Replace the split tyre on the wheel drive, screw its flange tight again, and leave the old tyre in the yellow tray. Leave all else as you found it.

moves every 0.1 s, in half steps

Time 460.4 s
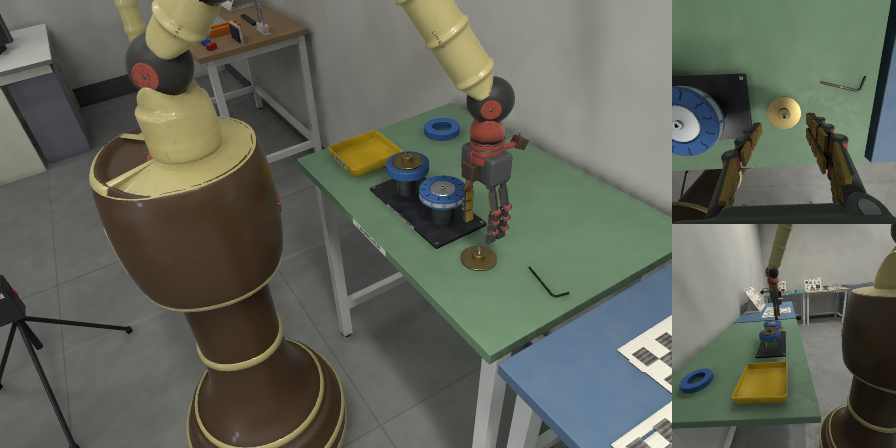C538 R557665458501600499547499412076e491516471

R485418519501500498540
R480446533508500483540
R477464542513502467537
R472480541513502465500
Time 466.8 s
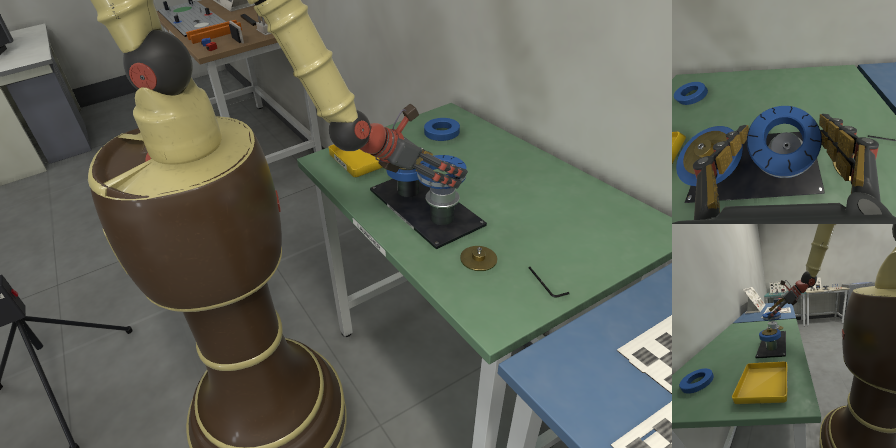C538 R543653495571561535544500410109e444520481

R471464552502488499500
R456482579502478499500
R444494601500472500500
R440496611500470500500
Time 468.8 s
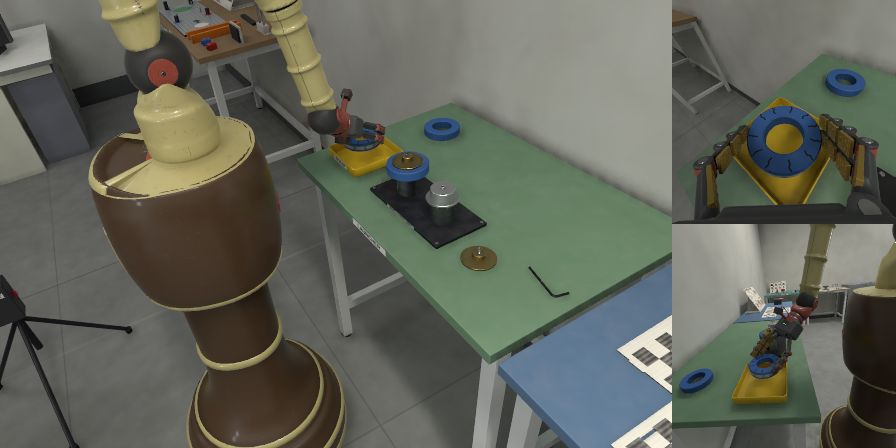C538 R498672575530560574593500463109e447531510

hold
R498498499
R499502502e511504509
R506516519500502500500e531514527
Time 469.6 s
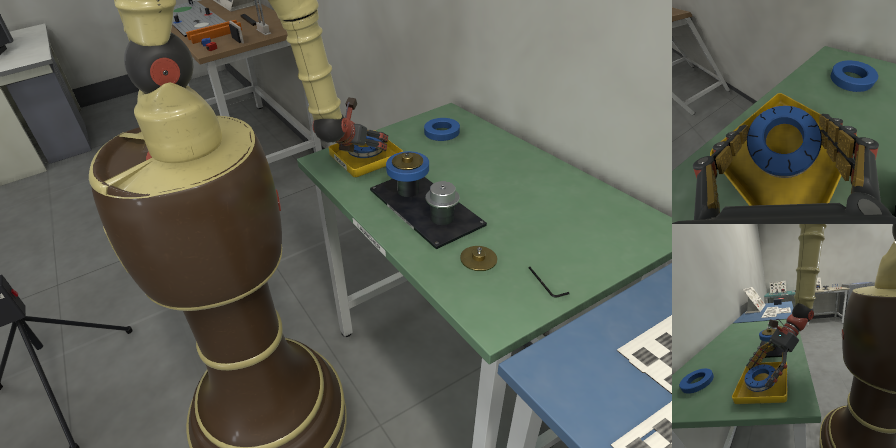C538 R500683581530561574592501462109e457538518

R496526493e527528515
R496520495e524522512
R499516498e524520510
R499508498e514512506
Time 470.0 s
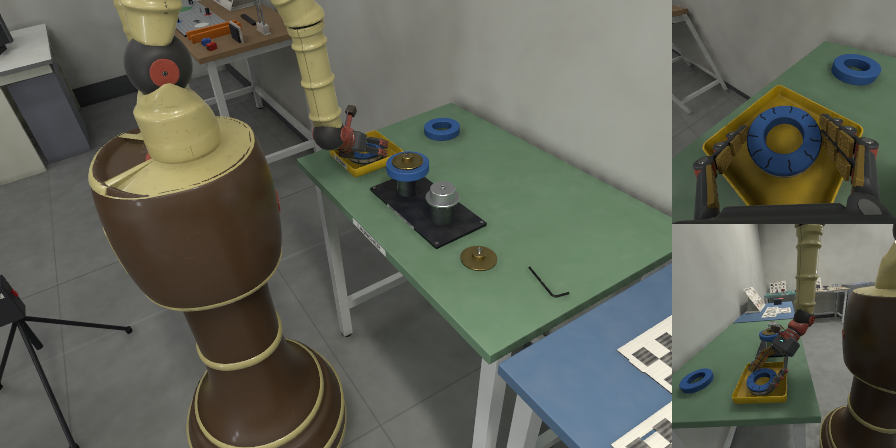C538 R500687580531560574592500461109e461542520

Re507506504
hold
hold
R499496498500500500500
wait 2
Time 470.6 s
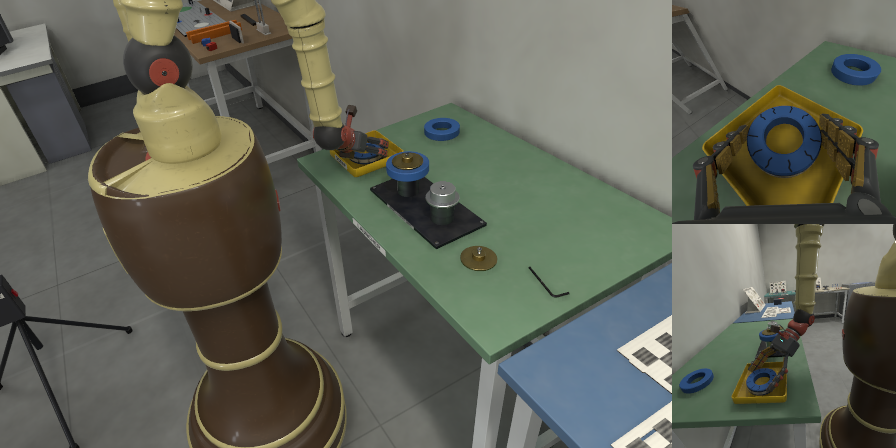C538 R500687580531560574592500461109e462542520

hold
hold
R498498499500500500514
R498498499500500500509
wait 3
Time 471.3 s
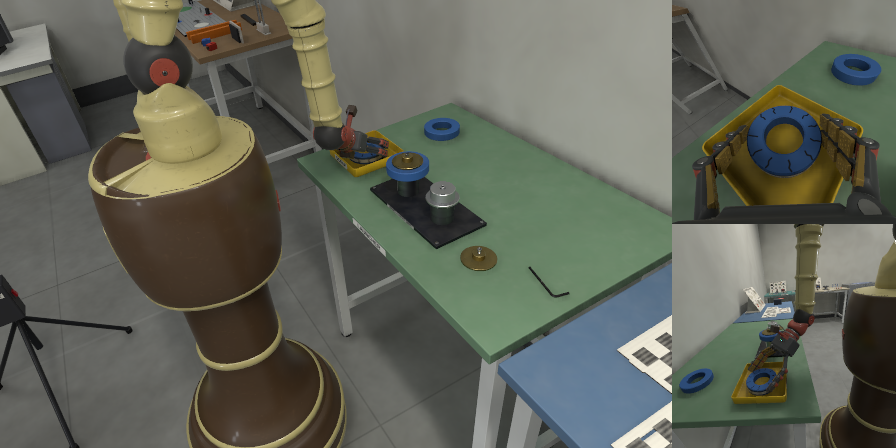C538 R500687580531560573592500461111e462542520

hold
hold
R499494496
hold
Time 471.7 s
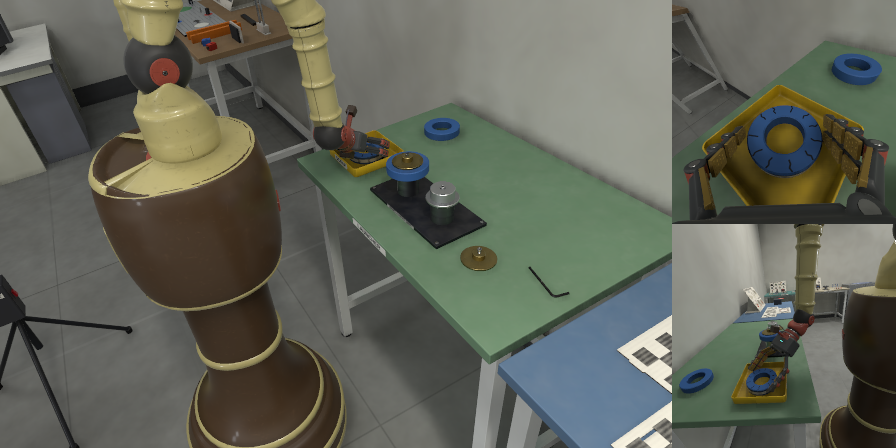C538 R500687580531560573592500461118e462542520

hold
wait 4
R497498497
hold
hold
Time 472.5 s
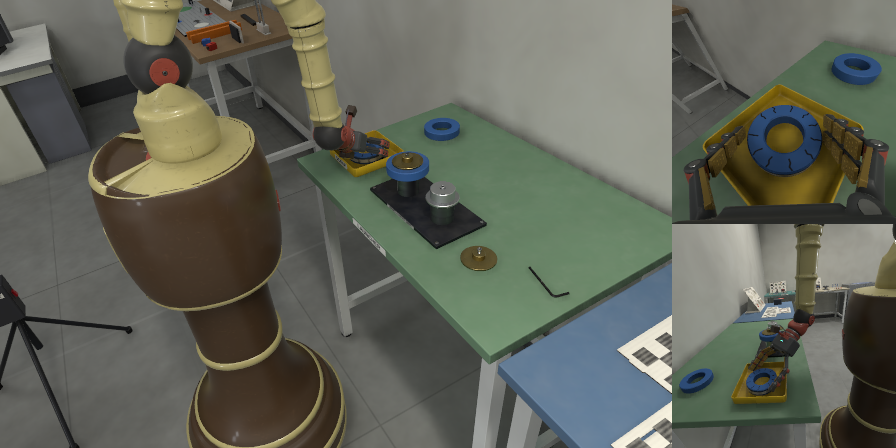C538 R500687580531560573592500461118e462542520

hold
R496482493
R492468488
R491452484
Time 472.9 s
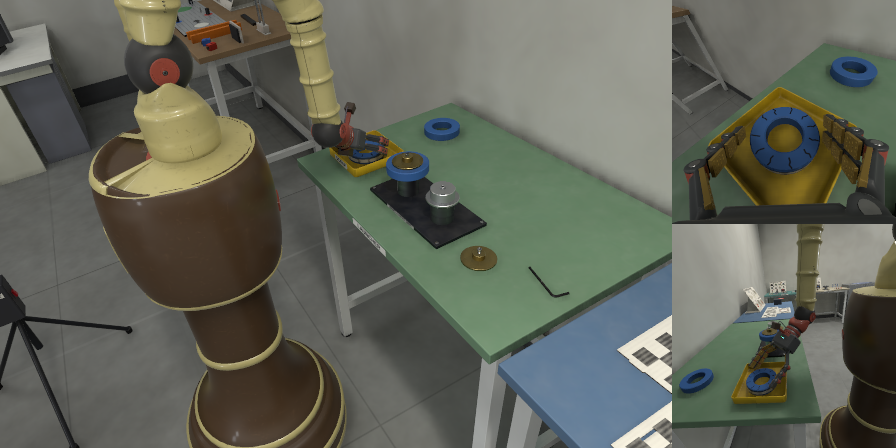C538 R499683579531560573592500461118e461539519

R494444485
R502440491
R513444501
R537458512
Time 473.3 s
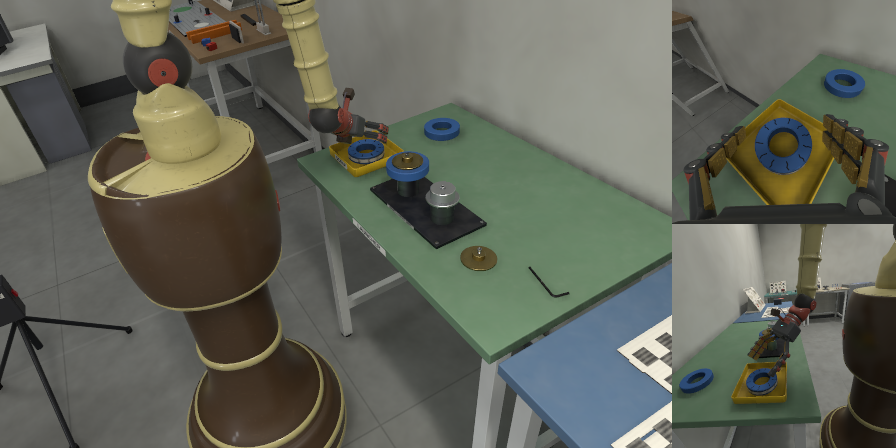C538 R500673577531560573592500461118e457529516

R562476522502504499500
R588490531502506501500
R604494537502506499500
R615494540501506498500
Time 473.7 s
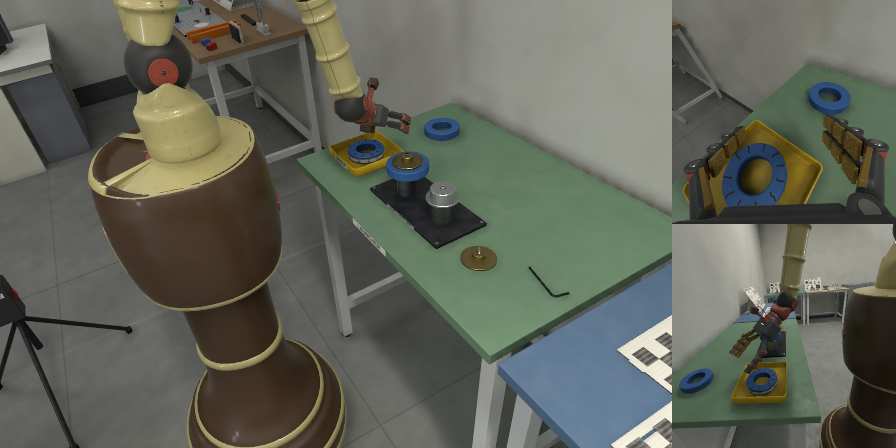C538 R520671585533560573591501458118e463530518

R613496538503506497500
R613494538503508497500
R610494537502508499500
R609494537501508498500
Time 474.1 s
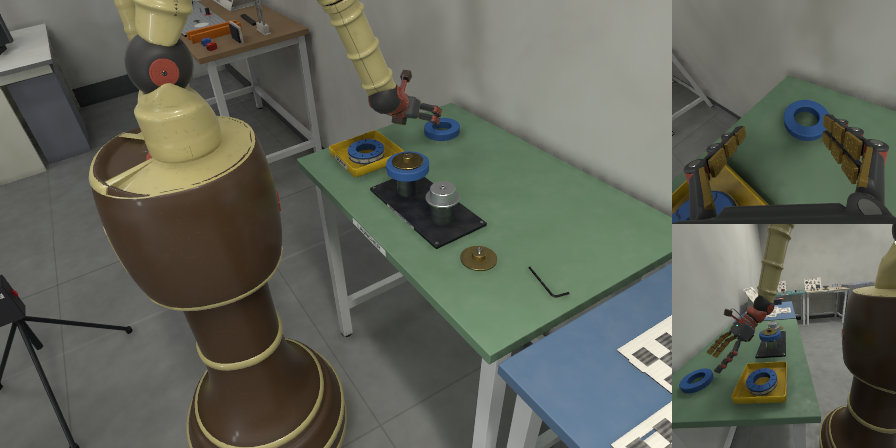C538 R543671594537558573589501454118e472537522

R602498535501508498500
R579506529501506498500
R555512524
R527516515
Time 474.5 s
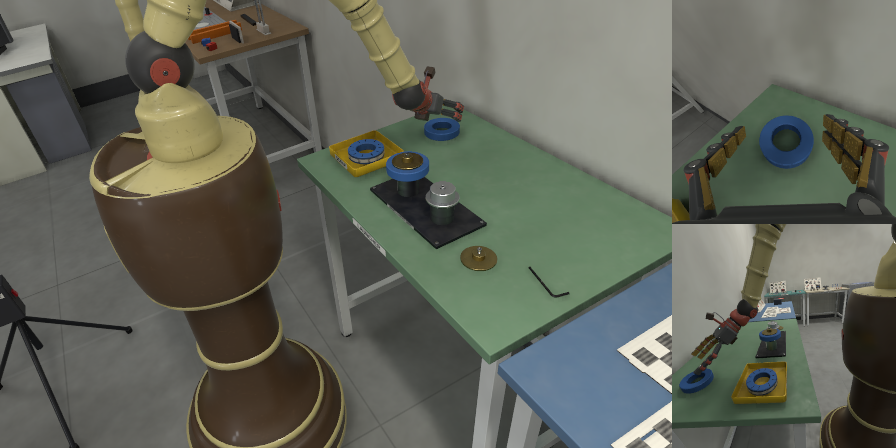C538 R559673600539557572588501452118e479544526

R509516510
R499510502
hold
hold
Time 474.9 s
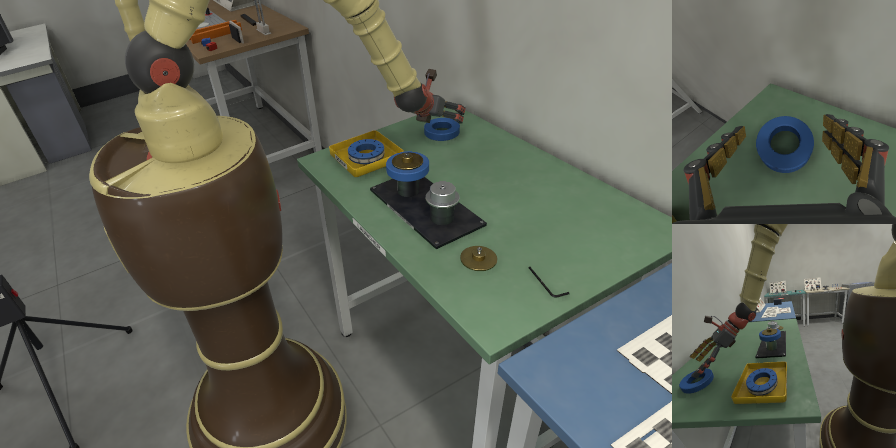C538 R559675601540557572587500451118e480547527

hold
R498516501502502499508
R501536504
R503550510
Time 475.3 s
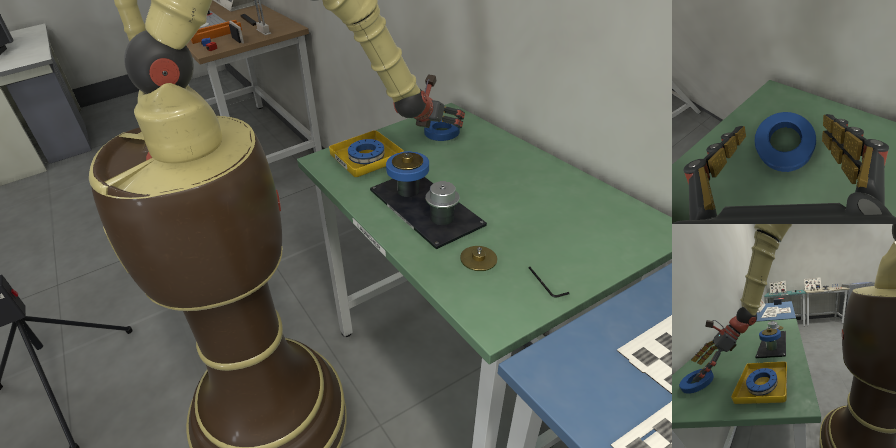C538 R559679602540557572587501451118e481551528

R508542514
R506534513
R505522509
R501506504
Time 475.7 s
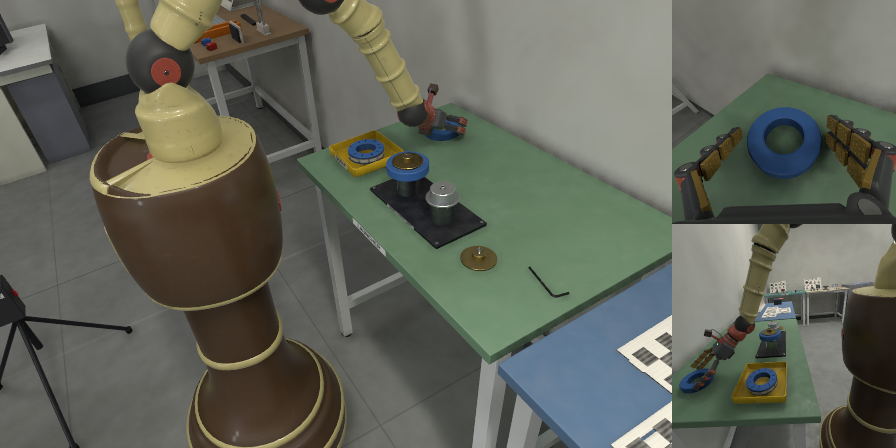C538 R562688605540557572587501451126e483559530

R498500499
hold
hold
R498496499499500498475
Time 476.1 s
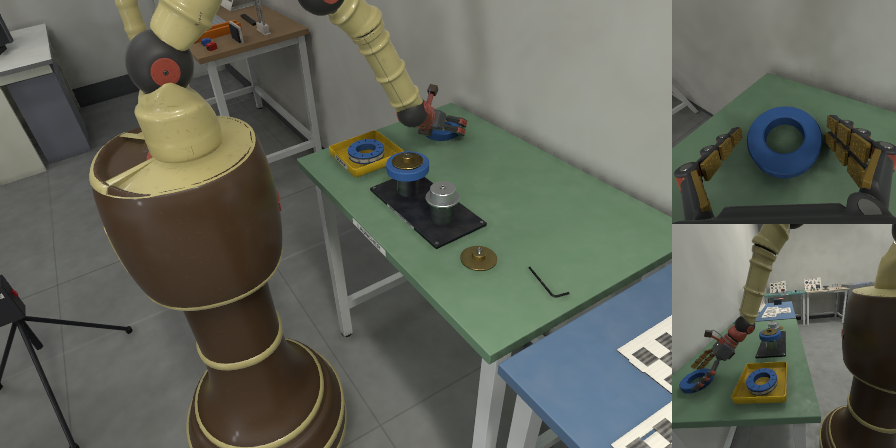C538 R561688605541556572587500451126e483559530

hold
R498496499500500500500
hold
hold
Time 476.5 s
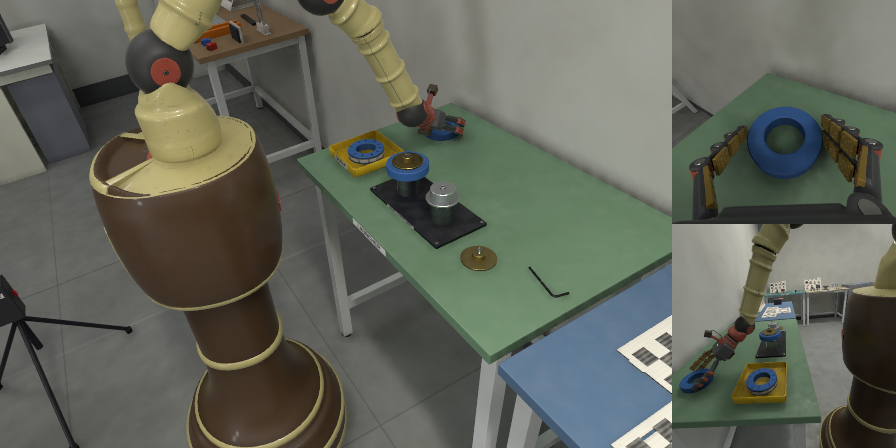C538 R561688605541557572587500451109e483559530

hold
hold
hold
R498496499500500500492
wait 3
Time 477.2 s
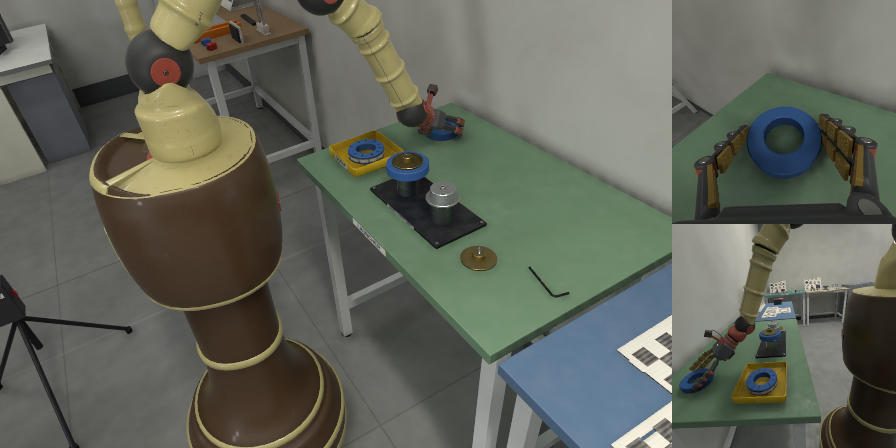C538 R561688605541557572587500450107e483559530

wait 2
R498482499
R498462499
R499418498
R497386497
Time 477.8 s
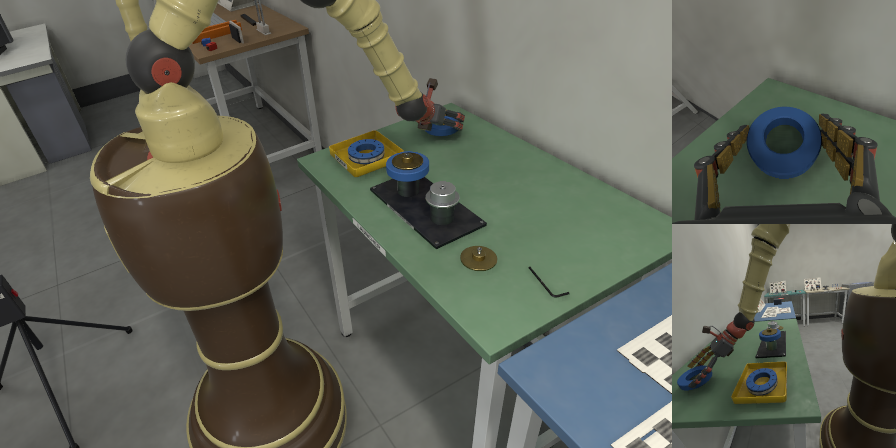C538 R561681605541557571587500450107e481553529

R499366496
R497374497
R499398488
R498424478
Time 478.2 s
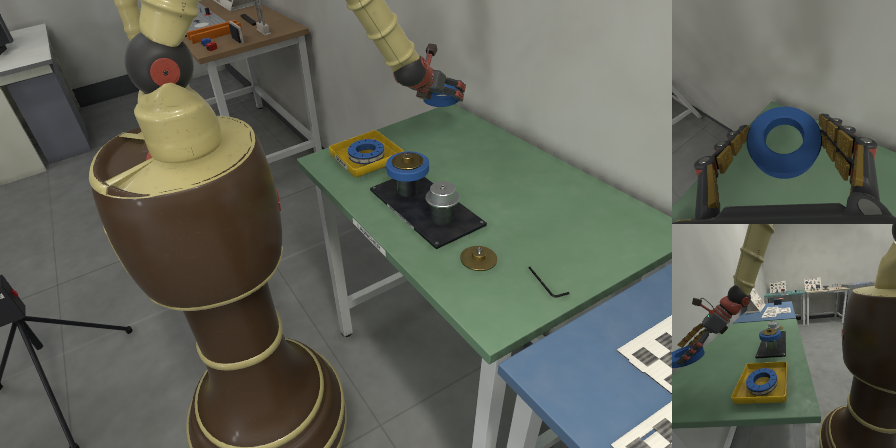C538 R561657604541557571587499450107e475533526

R494450458501504502500
R492464442502510499500
R483480413502514499500
R479492392500518500500
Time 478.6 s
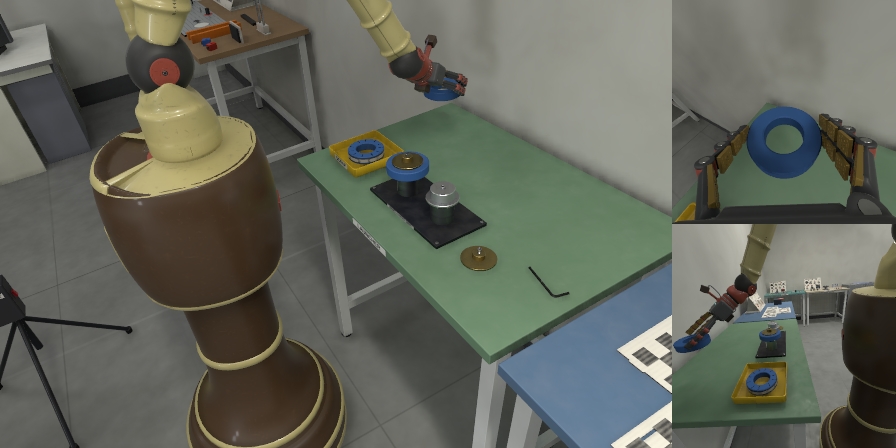C538 R559650593545556569584500445107e471525520

R477496378500520500500
R478498373500520500500
R478498373500518500500
R478498373500518500500
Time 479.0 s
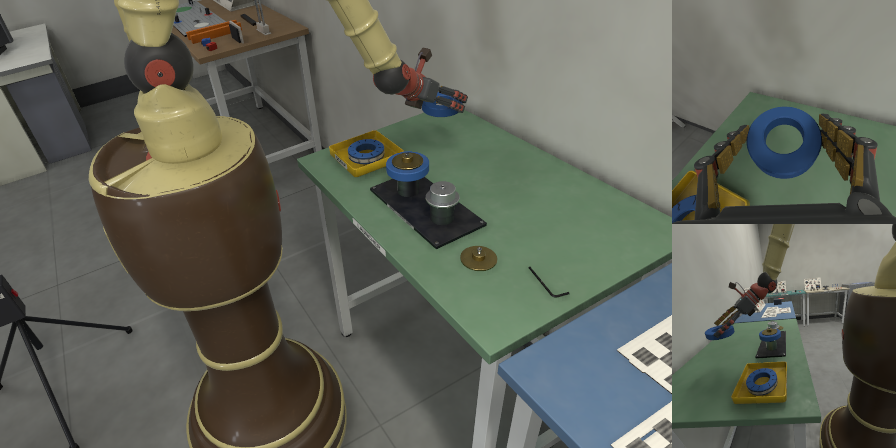C538 R556650571553556563576500435107e465521509

R478498373500520500500
R478498373500522500500
R480498373500522500500
R478498371500520500500
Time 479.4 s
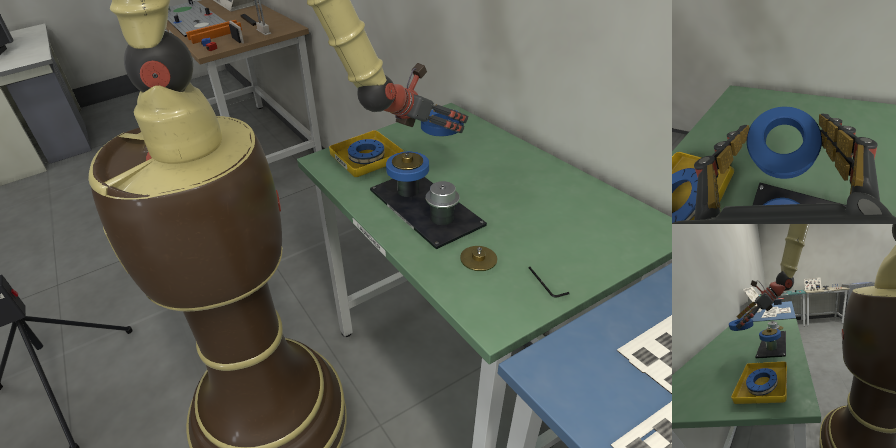C538 R551650545562556555567500425107e460517498

R478498371500520500500
R478498371500520500500
R479498371498520501500
R478498373498520501500
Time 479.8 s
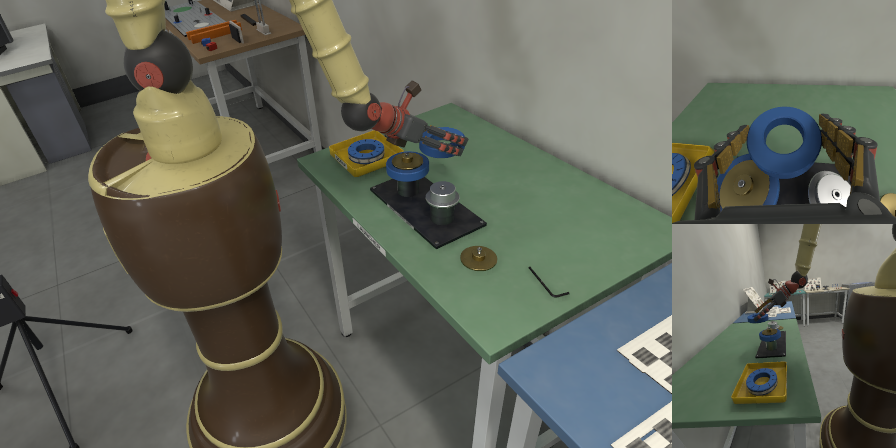C538 R547650519569556547556500417107e456515487

R480500381500522500500
R482506393500520500500
R487522427
R493536460498506501500
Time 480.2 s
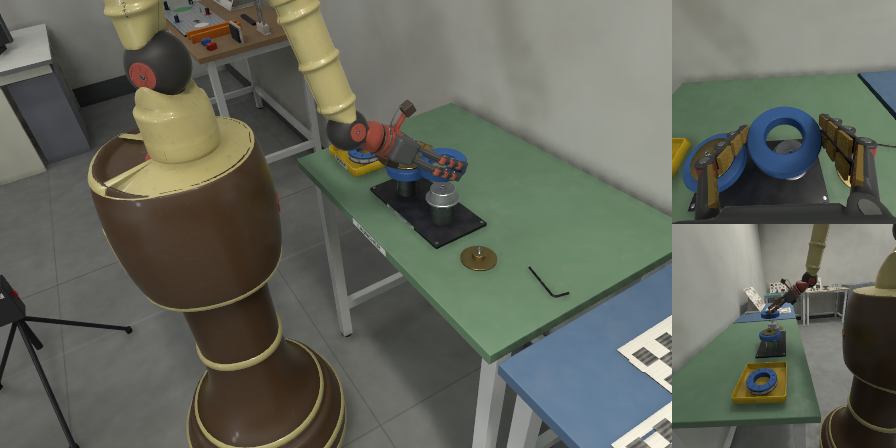C538 R543651496574556537545500410107e455516478

R498542484
R499532496
R496516501
hold
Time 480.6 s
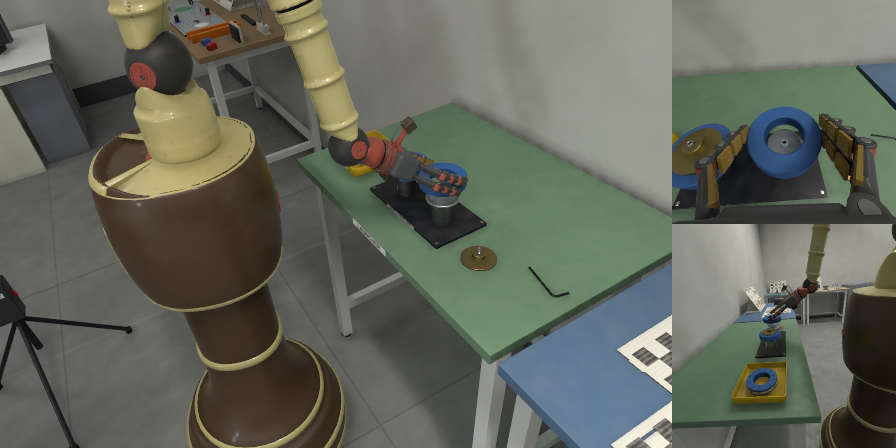C538 R543660493574557536543500410107e458521476

hold
hold
hold
hold
